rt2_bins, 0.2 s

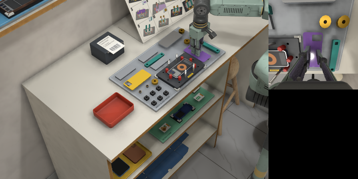R 637 -149 887, 0 0 -100, -1 -100 0, 17. Base. Camera -126 984 2080, 50 -46 -73, -72 -69 -5

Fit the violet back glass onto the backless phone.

0 127 124 128 128 128 128 218 128 128 128
